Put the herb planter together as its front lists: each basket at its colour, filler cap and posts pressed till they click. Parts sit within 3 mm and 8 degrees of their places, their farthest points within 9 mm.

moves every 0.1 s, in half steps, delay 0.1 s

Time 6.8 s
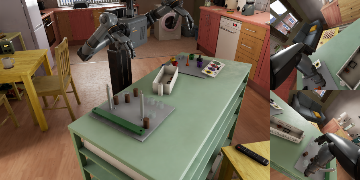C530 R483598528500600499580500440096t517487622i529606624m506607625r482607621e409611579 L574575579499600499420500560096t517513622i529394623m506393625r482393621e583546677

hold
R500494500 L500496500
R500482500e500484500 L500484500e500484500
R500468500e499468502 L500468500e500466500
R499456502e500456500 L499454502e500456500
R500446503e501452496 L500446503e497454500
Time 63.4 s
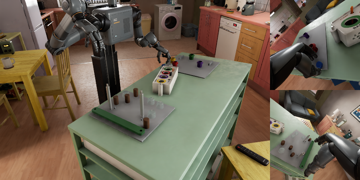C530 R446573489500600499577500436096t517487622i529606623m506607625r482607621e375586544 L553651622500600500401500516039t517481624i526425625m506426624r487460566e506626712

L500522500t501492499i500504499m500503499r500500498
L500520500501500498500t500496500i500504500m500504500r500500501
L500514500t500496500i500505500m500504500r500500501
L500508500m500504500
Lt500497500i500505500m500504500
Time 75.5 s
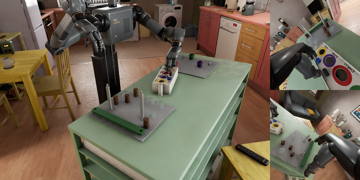C530 R447573489500600500577500436096t517487622i529606623m506607625r482607621e375586544 L555629547500600499547501588050t517486623i527420625m506420625r487460566e558605655

L528500599
L528500599
L530502600
L530500600
L528500599499502502500
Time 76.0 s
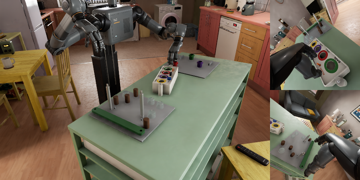C530 R447573489500600500577500436096t517487622i529606623m506607625r482607621e375586544 L563629574500600499547501588050t517486623i527420625m506420625r487460566e559607680

L528502599
L531504598502502501500
L531508598
L530514597
L526526589
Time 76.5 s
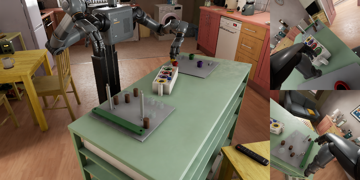C530 R447573489500600500577500436096t517487622i529606623m506607625r482607621e375586544 L571630601500600498549501587050t517486623i527420625m506420625r487460566e553603703

L523538580
L517546558
L510546533
L506536515
L502524504
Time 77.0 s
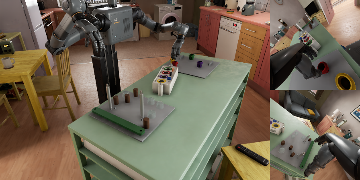C530 R447573490500600499577500436096t517487622i529606623m506607625r482607621e375586544 L575641617500600499549501587050t517486623i527420625m506420625r487460566e546603713

L500512500
hold
hold
hold
hold
L499504502
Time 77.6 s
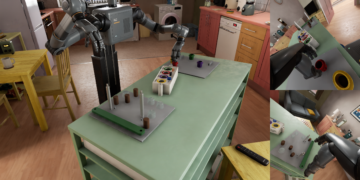C530 R447573489500600499577500436096t517487622i529606623m506607625r482607621e375586544 L576643617500600499549501587050t517486623i527420625m506420625r487460566e546604713

L500510503t500496500i500503500m500503500
L502518501i500502500m500501500
L500520500500502500500t500492500i500503500m500503500r500500498
L500518500t500496500i500504500m500504500r500500501
L500512500t500496500i499505500m500505500r500500501
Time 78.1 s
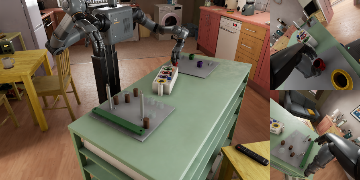C530 R447573489500600499577500436096t517487622i529606623m506607625r482607621e375586544 L576647617499600499549501587040t517480623i526423625m506423624r487460566e545605713

L500506500t500497500i499506500m500505500
Lt500497500i499506500m500505500
Lt500497500i499506500m500505500
Lt500497500i499506500m500505500
Lt500501500i500501499m500502500
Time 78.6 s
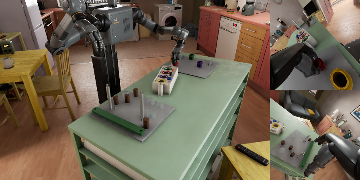C530 R447573489500600499577500436096t517487622i529606623m506607625r482607621e375586544 L576648617500600499549501587031t517478624i526431625m506431625r487460567e545605713

Lt500496499i500503499r500500499
Lt501491499i500504499m500502499r500500497
Lt501488498i500506499m500503499
L500498500m500504498r500500497
L500490500t501489497i499507498m500506498r500500497
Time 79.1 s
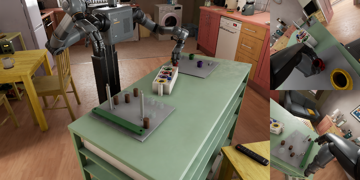C530 R447573489500600499577500436096t517487622i529606623m506607625r482607621e375586544 L576648617500600499549501587029t517477624i525431625m506431625r487460564e545605713

L500480500t501489498r500500497
L500464500m500505499r500500497
L500446497
L494428491r500500497
L492416481
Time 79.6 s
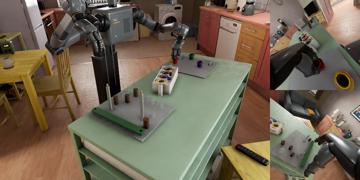C530 R447573490500600499577500436096t517487622i529606623m506607625r482607621e375586544 L575633616500600499549501587029t517477624i525432624m506432625r487460559e548602713

L487414468
L479418452r500499499
L470436433
L463458420
L459480412i500506499r500499499
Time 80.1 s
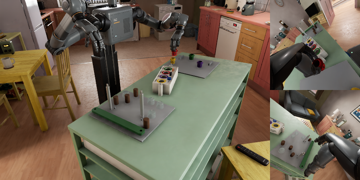C530 R447573489500600499577500436096t517487622i529606623m506607625r482607621e375586544 L567616599500600500549500587029t517477624i525432624m506432625r487459558e558599701

L457494408
L458498406
L458500406
L458506406
L458514409
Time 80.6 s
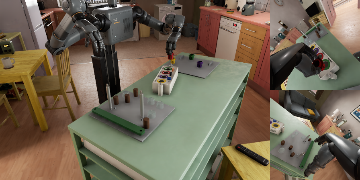C530 R447573489500600499577500436096t517487622i529606623m506607625r482607621e375586544 L557616576499600500549500587029t517477624i525432625m506431625r487458557e563600678

L462530417
L467544430
L478552453
L489552474
L497542490
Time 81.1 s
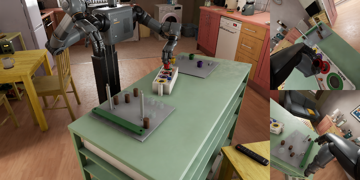C530 R446573489500600499577500436096t517487622i529606623m506607625r482607621e375586544 L549627560499600500549500587029t517477624i525432625m506431625r487458557e561604665

L498526499
L500514500
hold
hold
hold
hold
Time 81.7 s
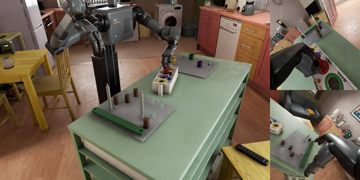C530 R447573489500600499577500436096t517487622i529606623m506607625r482607621e375586544 L549631559499600499549501587029t517477624i525432625m506431625r487458557e560605665

L499504502
L496506502503500500500
L496508502
L498510499502500501500
L500510500
L500508500
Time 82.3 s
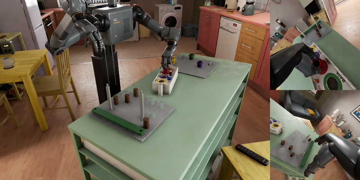C530 R446573489500600499577500436096t517487622i529606623m506607625r482607621e375586544 L549633559499600501549500587029t517477624i525432625m506431625r487458557e560606665

hold
hold
hold
L500506500
L500514500
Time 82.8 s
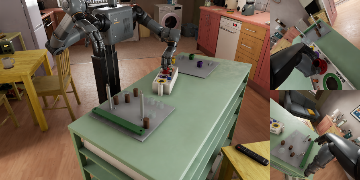C530 R446573489500600499577500436096t517487622i529606623m506607625r482607621e375586544 L549634559499600501549500587029t517477624i525432625m506431625r487458557e559606665

L500522500
L500526500t501491498i500505499m500504498
L500524500t500497500i500502500m500501500
L500518500t500501500i500499500m500499500
Lt500501500i500499500m500499500
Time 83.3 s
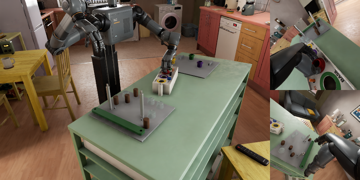C530 R447573489500600499577500436096t517487622i529606623m506607625r482607621e375586544 L549641559499600501549500587031t517479624i526431625m506430625r487458557e558608666

L500502500t500502500i500498500m500498500
Lt500502500i500497500m500497500
Lt500505500i501493500m500494500r500501502
Lt500504500r500501505
Lt500502500i500496500r500501505
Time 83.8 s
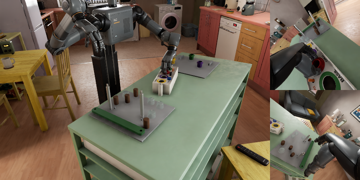C530 R447573489500600499577500436096t517487622i529606623m506607625r482607621e375586544 L549641559499600501549500587042t516483624i526424625m506424625r487459560e558608666

Li500499500r500501506
L499490502r500501505
L502480504t500501500i500498500m500498500
L516470512t500503500i500496500m500496500r500500502
L533464522500502500500
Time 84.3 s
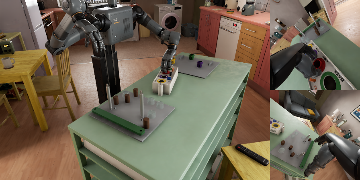C530 R446573489500600499577500436096t517487622i529606623m506607625r482607621e375586544 L550637560499600501549500587046t516484624i526422625m506422625r487460566e559607667

L557470540500504500500r500500501
L575480554500504500500
L584490561500506500500
L589496564500506500500
L590498563500506500500
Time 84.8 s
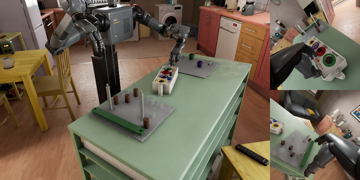C530 R447573490500600499577500436096t517487622i529606623m506607625r482607621e375586544 L570632574499600500553500585049t516486624i527420625m506420625r487460567e563601677

L590500563500506500500
L588500563500506500500
L588500563500506500500
L588500563500506500500
L589500562500504500500
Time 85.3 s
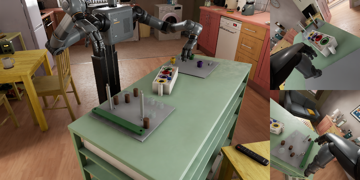C530 R447573489500600499577500436096t517487622i529606623m506607625r482607621e375586544 L594632592499600499558501581049t516486624i527420625m506420625r487460567e565596684

L589502562500504500500
L588506563501506498500
L584514561501506498500
L578524556500504500500
L560534543500504500500
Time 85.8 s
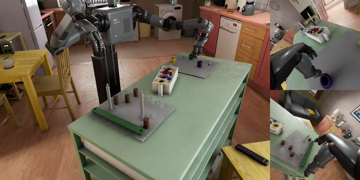C530 R447573489500600499577500436096t517487622i529606623m506607625r482607621e375586544 L618635608499600498562502579049t516486624i527420625m506420625r487460567e568591681

L541540528
L521536516501502498500
L506526505
L502512501
hold
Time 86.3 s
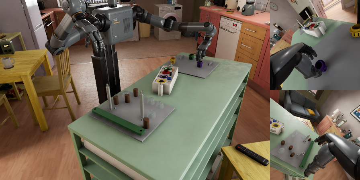C530 R447573489500600499577500436096t517487622i529606623m506607625r482607621e375586544 L624643612499600498563502577049t516486624i527420625m506420625r487460567e568591676

hold
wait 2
L500506500
L500510500t500497500i500503500m500503500
L500516500t501496500i500502500m500502500
L501522498t501492499i500503499m500503499r500500498
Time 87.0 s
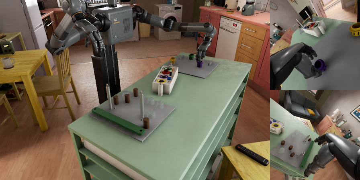C530 R446573489500600499577500436096t517487622i529606623m506607625r482607621e375586544 L624644612499600498563502578047t516485624i526421625m506421625r487460567e568591675

L501520498t500496500i500504500m500504500r500499500
L500512500t500496500i500505500m500505500r500500501
Lt500497500i500505500m500504500r500500501
Lt500496500i499505500m500505500
Lt500501500i499505500m500501500
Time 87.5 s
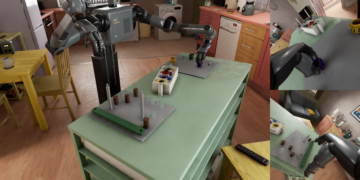C530 R447573489500600499577500436096t517487622i529606623m506607625r482607621e375586544 L624648612499600498563502578035t517479624i526427625m506426625r487460567e568592674

Li500502500m500499500
Lt500497499m500501499
Lt500491499i500502499m500503499r500500497
Lt501489498i500504499m500505499
Li500506498r500500497
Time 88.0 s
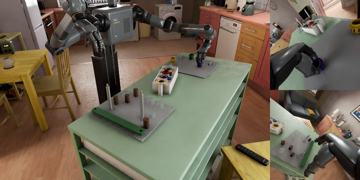C530 R447573489500600499577500436096t517487622i529606623m506607625r482607621e375586544 L624648612499600498563502578031t517477623i526429625m506429624r487460565e568592674

Li499507498m500505499r500500497
L500490500i499507499r500500497
L500478500t501491498r500500497
L498462499r500500497
L495444496
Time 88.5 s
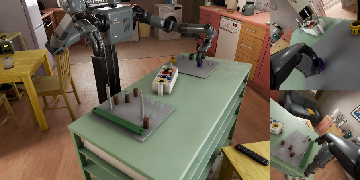C530 R447573489500600499577500436096t517487622i529606623m506607625r482607621e375586544 L624643612499600498563502578030t517477623i526430625m506430624r487460560e568591676

L487426490r500499497
L477414480
L464416468500502500500
L450424457500504500500r500499499
L436442445499504502500e502494504
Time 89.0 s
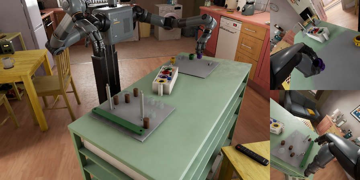C530 R447573490500600499577500436096t517487622i529606623m506607625r482607621e375586544 L617624607500600498564501577030t517477623i526430625m506430624r487459557e569588680

L427460438499504502500
L422478434499506502500
L420490433500506500500
L419498432500504500500
L420498430499504502500
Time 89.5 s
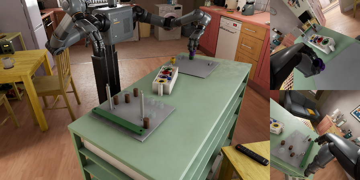C530 R447573489500600499577500436096t517487622i529606623m506607625r482607621e375586544 L597616589500600499568501574030t517477623i526430625m506430624r487458557e569590676

L420500433499506502500
L420500433500506500500
L419500432500506500500
L419498432
L419500432499504502500
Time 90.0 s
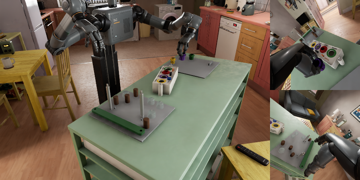C530 R447573489500600499577500436096t517487622i529606623m506607625r482607621e375586544 L572616569499600499571501570030t517477623i526430625m506430624r487458557e567594664

L422502431497506500500
L420508433498506499500e488500449
L422516434500504500500
L428528439500504500500
L435540446499504502500
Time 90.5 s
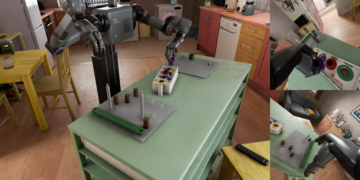C530 R446573489500600499577500436096t517487622i529606623m506607625r482607621e374586544 L553619552499600499574501567030t517477623i526430625m506430624r487458557e563595649

L453546460
L472548477498502499500
L487538490
L496526499
hold
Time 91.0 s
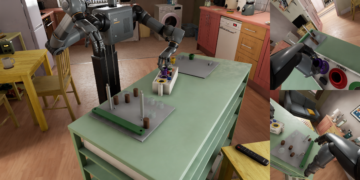C530 R446573489500600499577500436096t517487622i529606623m506607625r482607621e374586544 L544630544499600499576501565030t517477623i526430625m506430624r487458557e559599645

L500504500
hold
hold
hold
L502502501498500503500
L500506500498500506500
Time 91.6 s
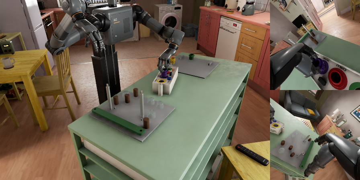C530 R447573489500600499577500436096t517487622i529606623m506607625r482607621e374586544 L543631544499600499576502565030t517477623i526430625m506430624r487458557e559599645

L500510500
L500510500
L500510500
L500508500
hold
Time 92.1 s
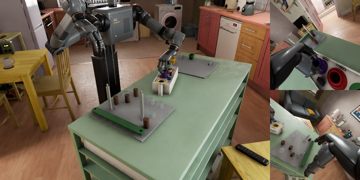C530 R446573489500600499577500436096t517487622i529606623m506607625r482607621e374586544 L543634544497600498576504565030t517477623i526430625m506430624r487458557e558600645

hold
L499500502
hold
L500502500
L500506500
L500512500
L500522500
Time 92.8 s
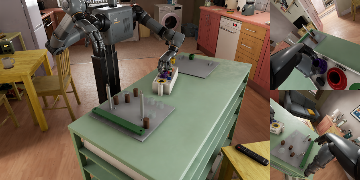C530 R446573489500600499577500436096t517487622i529606623m506607625r482607621e374586544 L543635544497600498576504565030t517477623i526430625m506430624r487458557e558601646

L500528500t501493499i500504499m500503499r500499500
L500524500t500498500i500501500m500501500r500499500
L500516500t500501500i500499500m500499500r500501500
L500508500t500501500i500499500m500498500r500501500
Lt500502500i500498500m500498500
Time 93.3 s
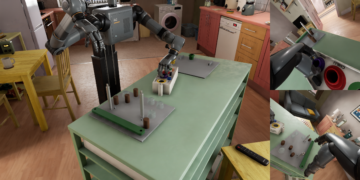C530 R447573489500600499577500436096t517487622i529606623m506607625r482607621e374586544 L544641544497600498576504565033t517478623i526429625m506429624r487458557e556603646

Lt500502500i500497500m500497500
Lt500504500i500496500m500497500
hold
Lt500502500
L500498500
L500490500i500499500m500499500r500501504
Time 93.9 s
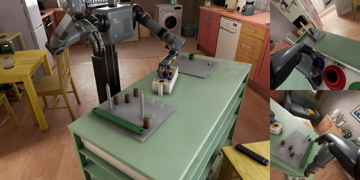C530 R447573489500600499577500436096t517487622i529606623m506607625r482607621e374586544 L544641544497600498575504565040t517482623i526424625m506426624r487458557e557603646

L502482504t500502500i500498500m500497500r500502506
L511472516t500504500i500496500m500495500r500501507
L522466531500498500500t500504500r500500506
L538472553r500500504
L548480573500496500500i500499500
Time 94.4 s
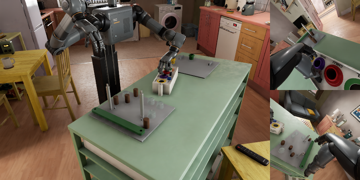C530 R446573489500600500577500436096t517487622i529606623m506607625r482607621e374586544 L547634548497600498575504566048t516485623i526421625m506421624r487460565e560601652

L555488584500496500500
L558494586
L558496586502496501500
L557498588
L557500588501496498500
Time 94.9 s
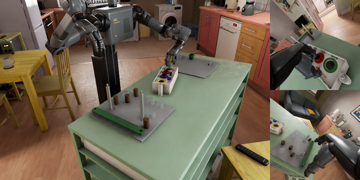C530 R447573489500600500577500436096t517487622i529606623m506607625r482607621e375586544 L562632571497600497572504569049t516486623i527420625m506420624r487460566e563601674

L558500586501496498500
L560500587503496500500
L560500587
L558502586500496500500
L557502588500496500500
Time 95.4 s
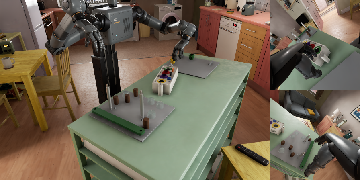C530 R447573489500600500577500436096t517487622i529606623m506607625r482607621e374586544 L578632595498600498570503571049t516486623i527420625m506420624r487460566e561598692

L557500588503496500500
L558500586503496500500
L558500586e492474544
L558500586500496500500
L560502587501496498500
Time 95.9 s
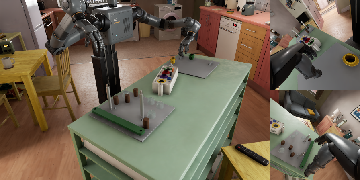C530 R447573489500600500577500436096t517487622i529606623m506607625r482607621e375586544 L594632619499600498568503574049t516486623i527420625m506420624r487460566e559592706

L558502589503496500500
L557504588503496500500
L556510585501496498500
L554518581500496500500
L551524576
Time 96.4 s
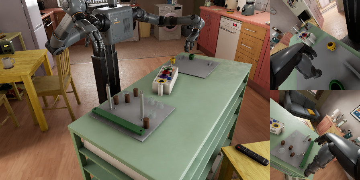C530 R446573489500600499577500436096t517487622i529606623m506607625r482607621e375586544 L610634643499600497565502576049t516486623i527420625m506420624r487460566e557588711

L540532560501498498500
L527536540
L514532521
L505522506
L500512500
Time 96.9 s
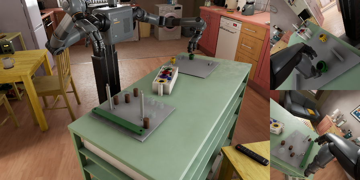C530 R447573490500600499577500436096t517487622i529606623m506607625r482607621e375586544 L618642655499600498563502577049t516486623i527420625m506420624r487460566e558590709

L500502500
hold
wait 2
L500504500
L502510501t500497500i500503500m500502500
L502516501502498501500i500501500m500501500
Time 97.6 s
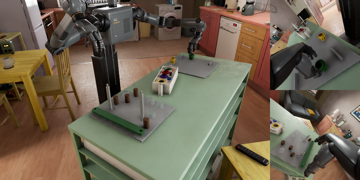C530 R446573489500600499577500436096t517487622i529606623m506607625r482607621e375586544 L618643655500600498564502577049t516486623i527420625m506420624r487460566e557590709

L502520501t501493500i500503500m500503500r500500498
L500518500500500500500t500496500i500504500m500504500r500500501
L500512500t500496500i500505500m500504500r500500501
L499506502t500497500i499505500m500504500
Lt500497500i499506500m500504500
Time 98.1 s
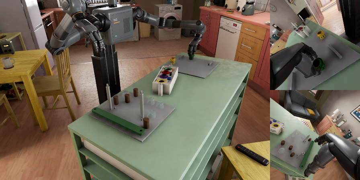C530 R447573489500600499577500436096t517487622i529606623m506607625r482607621e375586544 L619648655499600498563502578038t517480623i526426625m506425624r487460567e557592708

Lt500497500i499506500m500504500
Lt500497500i499506499m500504500
Lt500501500i500501499m500504500
Lt501500500i500501500m500499500
Lt501495499i500503500m500500499r500500499
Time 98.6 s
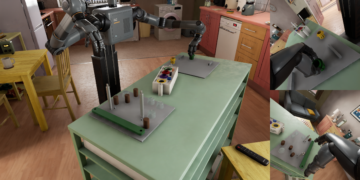C530 R447573489500600499577500436096t517487622i529606623m506607625r482607621e375586544 L619648656499600498563502578032t517479624i526431624m506430624r487460567e557592708

Lt501490498i500505499m500501499r500500497
L500498500t500488498i500506499m500504499
L500490500t500490498r500500497
L498478499m500504499r500500497
L498462499i499507498m500505499r500500497e502480511
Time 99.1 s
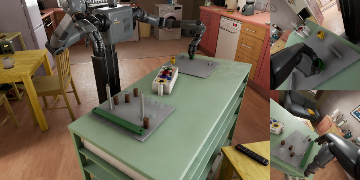C530 R447573489500600499577500436096t517487622i529606623m506607625r482607621e375586544 L619646656499600498563502578029t516477623i525432625m506430624r487460563e557591708

L496446495r500500497
L491428488r500500497
L484416478
L472416464499502502500t502490498i500505499m500503499r500499498
L462424451499504502500
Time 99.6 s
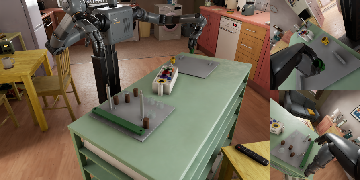C530 R447573490500600499577500436096t517487622i529606623m506607625r482607621e375586544 L616628652500600498563501577029t516477623i525433624m506431624r487460559e558584712

L452442437500504500500
L444460425500504500500r500499499e505492496
L439476422499504502500
L437488420499506502500
L437496418499506502500
